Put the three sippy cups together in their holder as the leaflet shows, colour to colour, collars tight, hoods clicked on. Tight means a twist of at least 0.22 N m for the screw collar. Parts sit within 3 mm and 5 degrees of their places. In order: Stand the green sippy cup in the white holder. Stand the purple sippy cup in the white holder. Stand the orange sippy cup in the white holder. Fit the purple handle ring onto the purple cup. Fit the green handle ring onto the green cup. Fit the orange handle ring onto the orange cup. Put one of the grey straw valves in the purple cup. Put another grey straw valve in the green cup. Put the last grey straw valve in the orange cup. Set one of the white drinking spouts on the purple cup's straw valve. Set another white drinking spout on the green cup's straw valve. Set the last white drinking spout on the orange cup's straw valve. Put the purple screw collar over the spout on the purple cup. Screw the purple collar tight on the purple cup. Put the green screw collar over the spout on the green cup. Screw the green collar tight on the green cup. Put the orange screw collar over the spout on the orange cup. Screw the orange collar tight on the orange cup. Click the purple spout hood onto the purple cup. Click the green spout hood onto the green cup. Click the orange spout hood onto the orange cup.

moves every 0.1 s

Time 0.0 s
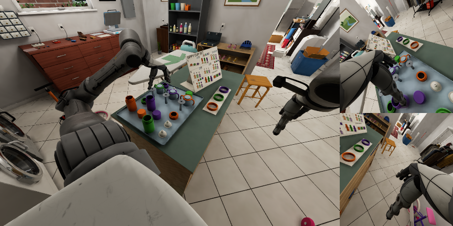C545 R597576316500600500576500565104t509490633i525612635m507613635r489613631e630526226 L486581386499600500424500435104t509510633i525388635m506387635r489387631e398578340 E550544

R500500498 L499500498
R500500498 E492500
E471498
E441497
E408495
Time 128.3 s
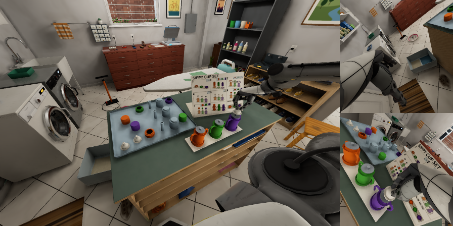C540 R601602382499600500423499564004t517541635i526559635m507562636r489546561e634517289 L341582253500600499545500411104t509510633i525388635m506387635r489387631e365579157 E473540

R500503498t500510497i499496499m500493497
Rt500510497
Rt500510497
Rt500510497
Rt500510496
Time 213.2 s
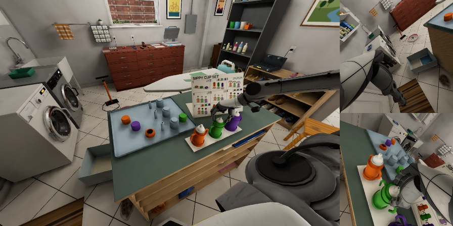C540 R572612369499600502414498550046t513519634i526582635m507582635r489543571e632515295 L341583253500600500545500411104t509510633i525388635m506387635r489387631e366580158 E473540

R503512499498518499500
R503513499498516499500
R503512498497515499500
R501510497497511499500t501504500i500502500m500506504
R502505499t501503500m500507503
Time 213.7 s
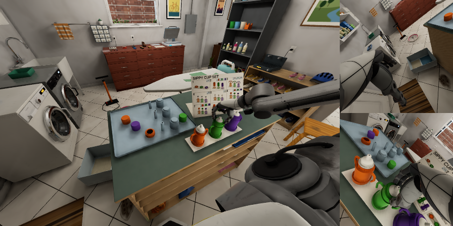C540 R571611369499600502431497573046t514521634i526583635m507583636r489543571e630511292 L341583253500600500545500411104t509510633i525388635m506387635r489387631e366579158 E473540

R502501499
R501497498t501503500i500497500m501502502
R501495498498496499500t500501500m501501501e497495501
R502496499499489499500t500499500m500496498e499499503
R501499498500485500500t499497500m499495497e503507503
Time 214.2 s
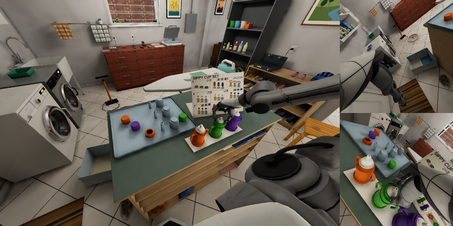C540 R572610368500600500427500568044t514523634i526581635m507586638r489543571e629509291 L341583253500600500545500411104t509510633i525388635m506387635r489387631e365579157 E473540

R500500498500483500500m499496497
R500499499499480500500t500498500
R500499499499472500500
R500499500499464500500t500499500
R500499500499457500500i500501500
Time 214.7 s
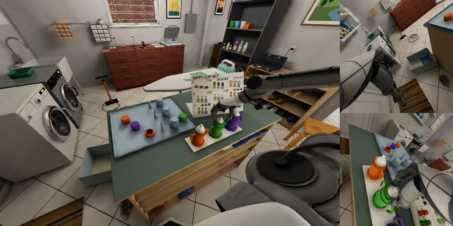C540 R572610368500600501404499528045t514520634i526581635m506582635r489543571e631517296 L341583253500600500545500411104t509510633i525388635m506387635r489387631e365579157 E473540

R500500500499451500500
R501500500499447500500
R501500500499446499500
R501500500499446499500
R501500500500447499500
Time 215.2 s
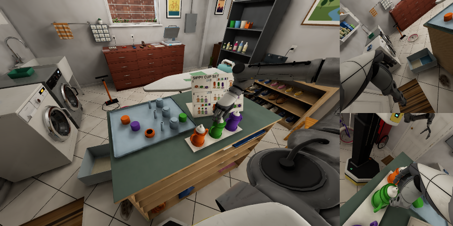C540 R571609367498600500422499437046t514520634i526582635m506582635r489543571e625528315 L341583253500600499545500411104t509510633i525388635m506387635r489387631e365579157 E473540

R501500500500447498500
R501500500500446498500e478512532
R501500500500450498500
R501499500500457498500
R501500500500469498500
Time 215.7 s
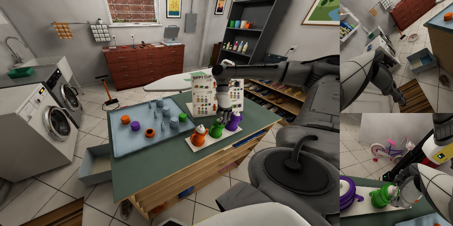C540 R572609367498600499504499400046t514520634i526582635m506582635r489543571e617534328 L341583253500600499545500411104t509510633i525388635m506387635r489387631e366579157 E473540

R502500500500485498500
hold
hold
hold
hold
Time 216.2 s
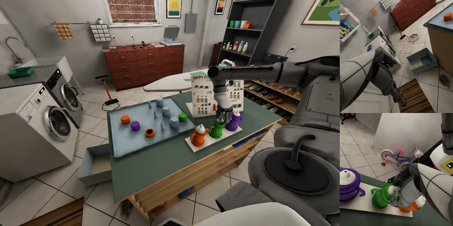C540 R572609368500600499517499401046t514520634i526582635m506582635r489543571e616534330 L341583253500600500545500411104t509510633i525388635m506387635r489387631e365579157 E473540

R501507499
R501513498
R501512498500503500500
R501510500501508500500i500499500
R501510501501518500500m501501502
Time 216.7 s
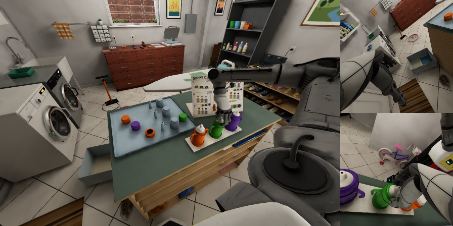C540 R572612368500600499509499400047t513518634i526582635m507581633r489543571e616535331 L341583253500600500545500411104t509510633i525388635m506387635r489387631e366580158 E473540

R501510501501528500500t500502500m500503503
R502510500501537500500t501507499i499497500m500500502r500500499
R502511500501545500500t501512498i499495499m500498501r500500497e513492483
R502513500500548500500t501516497i499493499m500496501e514488479
R502515500500549500500t501516498r500500497
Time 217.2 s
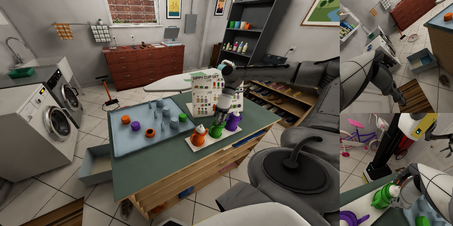C540 R572612368499600499438499422046t513519634i526581635m507580632r489543568e622531323 L341583253500600500545500411104t509510633i525388635m506387635r489387631e366580158 E473540

R502516500501549499500t501516498r500500497
R503518500500549499500t501517498r500500497
R503520500500549500500t501517498r500500497
R503520500500548500500t501517498r500501497
R503521500499548500500t501517498r500501497
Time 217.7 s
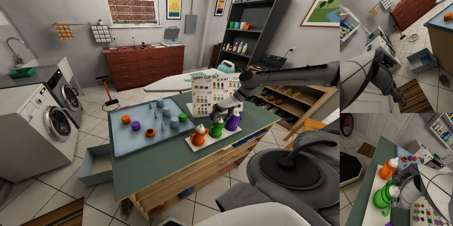C540 R572613369500600501400500501046t513518634i526580635m507580632r489544564e630523307 L341583253500600500545500411104t509510633i525388635m506387635r489387631e366580159 E473540

R504521499499547500500t501517498r500501497
R504521499499541500500t501518498r500501498
R504521499499533500500t501517498
R502520499498521500500t501517498r500502499
Rt501516498
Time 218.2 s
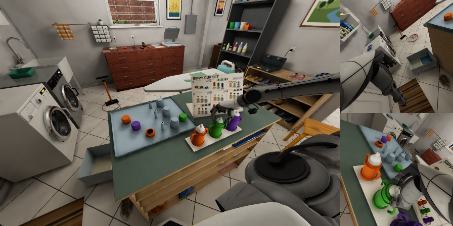C540 R572613369500600502416499554046t513519634i526580635m507580632r489545561e632515296 L341583254500600500545500411104t509510633i525388635m506387635r489387631e366579159 E473540

Rt501516498
Rt501516498
Rt501516498
R504516499t501516498
R504511498t501516498
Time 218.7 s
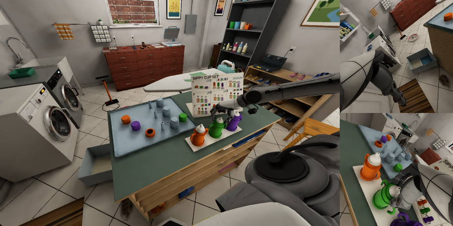C540 R571612369500600502416499555046t513518634i526580635m507580632r489546560e631514295 L341583253500600500545500411104t509510633i525388635m506387635r489387631e366579159 E473540

R504508499498495500500t501516498
R504505499498485500500t501515498
R503504499498479500500t501514498i499494499m500497501
R501504499499477500500t501511499i500495500
R501504498499483500500t500508499i500496500m500498501
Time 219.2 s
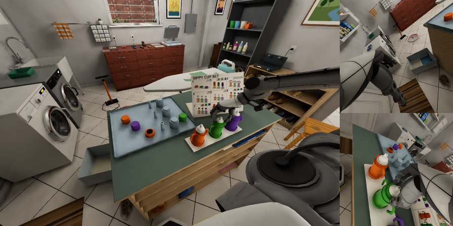C540 R572612368499600502404499528044t514521634i526581635m507581634r489546560e632518296 L341583253500600500545500411104t509510633i525388635m506387635r489387631e365579157 E473540

R501504498t500506499i500497500m500499501
Rt500504500i500498500m500500501r500499501
Rt500503500r500499502
R501503498t500502500i500499500r500500501
R501501498t500501500i500501500m501500500r500501499
R501499498t500500499m500501500
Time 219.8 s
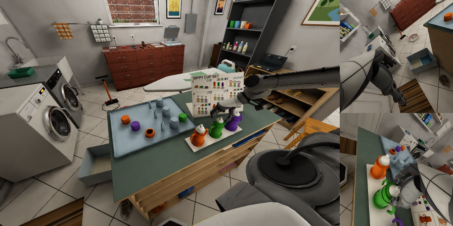C540 R572612368499600501403499525045t513520634i526582635m506581634r489546561e632518297 L341583253500600500545500411104t509510633i525388635m506387635r489387631e365579157 E473540

R501497499t500499500i500501500m500501500
R501497499i500501500m500501500
Rt500498500i500502500m500502500
R500499499t499496500i500504500m500504500r500500501
Rm500503501r500498505
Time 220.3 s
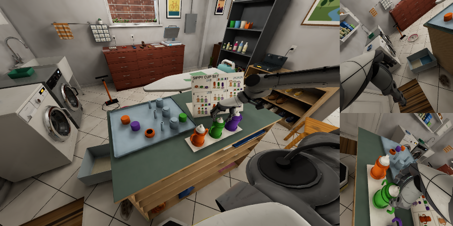C540 R572611367499600500403499525050t513518634i526584635m506584634r489547561e631518297 L341583253500600500545500411104t509510633i525388635m506387635r489387631e365579157 E473540

Rt500499500i500501500m500500501r500497507
R499492499t500497500i500502500m500503501r500497507
R497480499500499500500t499494500i500506500m500506501r500499506
R486472499500495500500t499491500i500509500m500510500
R471469499500491500500t498490500i500511500m500511500
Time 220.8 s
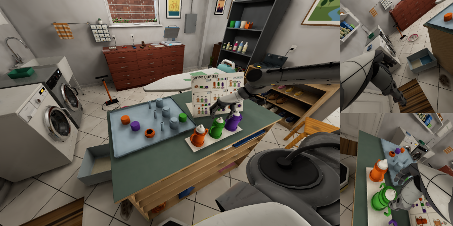C540 R569604367499600500402499522064t512511634i526591636m507591635r489543570e631517295 L341583253500600500545500411104t509510633i525388635m506387635r489387631e365579157 E473540

R458477499500487500500r500500501
R451489500500484500500
R448499500500484500500
R447506500500484500500
R448509499500484500500
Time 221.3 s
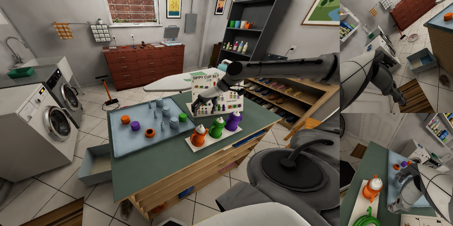C540 R543599368501600500400501494079t511504634i526599636m507598635r489543571e626525312 L341583253500600499545500411104t509510633i525388635m506387635r489387631e365579157 E473540

R448510499500484501500e475520545
R448511498500484501500
R448511499501484501500
R449511499501484501500
R449510499500484500500
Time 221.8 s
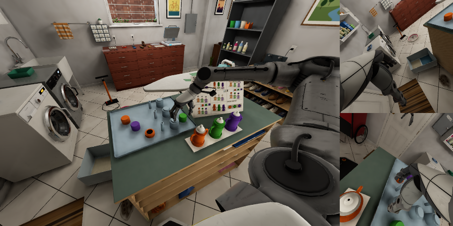C540 R515605367500600500407500464079t511504634i526599636m507598635r489543571e610537336 L341583253500600499545500411104t509510633i525388635m506387635r489387631e366580157 E473540

R448511499500484500500e454518537
R448511499501484501500
R449511499501484501500
R450513499500484500500
R452517499500485500500
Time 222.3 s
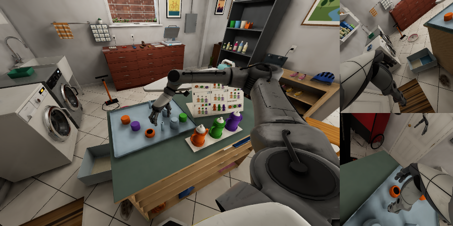C540 R486612367501600500422500437079t511504634i526599636m507598635r489543571e583547354 L341583252500600499545500411104t509510633i525388635m506387635r489387631e366579157 E473540

R454522499501486501500e446521517
R463529499501489501500e454521511
R474534499501492500500e464523506 Le499500502
R487531499501495501500e477521503
R497522500e490514501
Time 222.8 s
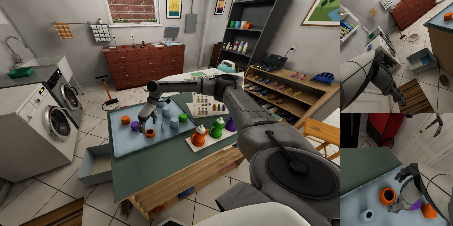C540 R469627367501600500435500424079t511504634i526599636m507598635r489543571e562559359 L341583252500600500545500411104t509510633i525388635m506387635r489387631e366580157 E473540

R502511500
R503507499
hold
hold
hold
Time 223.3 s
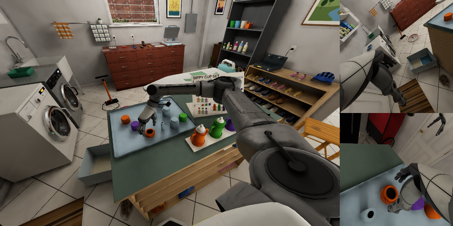C540 R468631367500600500435500424079t511504634i526599636m507598635r489543571e561561359 L341583252500600500545500411104t509510633i525388635m506387635r489387631e366580157 E473540

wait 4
R502500500
hold
R502499500
hold
hold
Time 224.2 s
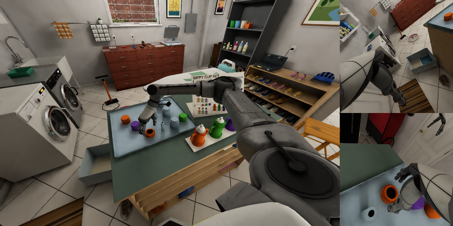C540 R469631367500600500435500424079t511504634i526599636m507598635r489543571e562561359 L341582252500600500545500411104t509510633i525388635m506387635r489387631e366580157 E473540

R501508500t500502500i500498500m500498500
R501516500500501500500t501504500i500496500m500495500
R501518500i500496500
R502514499t501504500i500495500m500495500
R502508499t501504500i500495500m500495500
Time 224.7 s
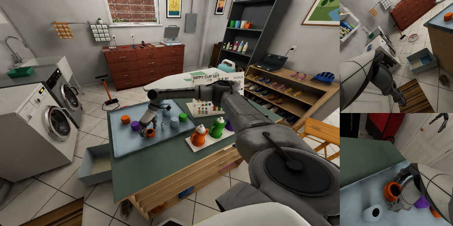C540 R469638367500600500435500424069t512508634i526593636m506593635r489543571e561565359 L341583252500600500545500411104t509510633i525388635m506387635r489387631e366580157 E473540

R501503499500500500500t501504500i500495500m500495500
Rt501504500i500495500m500495500
Rt501504500i500495500m500495500
Rt501504500i500495500m500495500
Rt501504500i500495500m500495500
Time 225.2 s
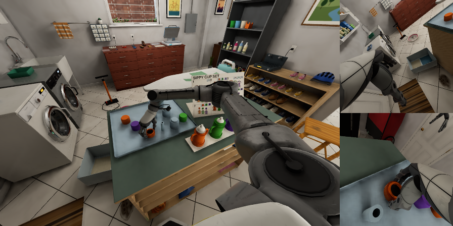C540 R468639367500600500435500424058t512512634i526586636m506586635r489543571e561565359 L341583252500600500545500411104t509510633i525388635m506387635r489387631e366580157 E473540

Rt499500500i499500500m501500500
Rt501512499i499495499m500495499r500500499
Rt502525496i499490498m500490497r500500497
Rt503533494i499484498m499485496
R502497499t502532494r500500497
R503488499t503533493i498482498m500483496r500500497
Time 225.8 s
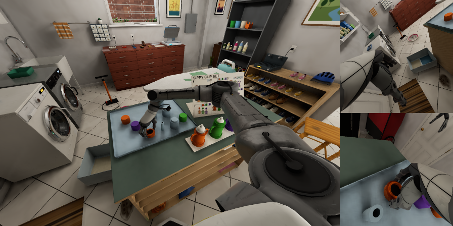C540 R469638367500600500435500424054t513515634i526585635m506585635r489543568e561565359 L341583252500600500545500411104t509510633i525388635m506387635r489387631e366580157 E473540

R504476498500498500500t502532493i498482497r500500497
R509463494500495500500t502532493r500500497e507478501
R516453489500492500500t502533493r500501497e513472500
R526451483500487500500t502533493r500501497e519474498
R535454478499483500500t502533492r500501497e522477496
